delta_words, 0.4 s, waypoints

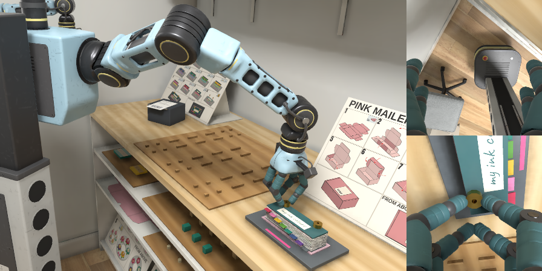R 213 472 821, -4 100 7, -92 -1 -39, 13, tips 19 -15 130, 19 15 131, -19 5 128, -19 -7 128. L -501 301 1466, 0 100 0, 92 0 -39, 112, tips 19 66 131, 19 -66 131, -19 -66 131, -19 66 131. Base. Camera 538, 1 36 93, 100 -4 0

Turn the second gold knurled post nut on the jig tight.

R left 1 tipaway 0 open 1t500499500i500501500m500502500r500499500 L right 0 tipaway 0 B500500500
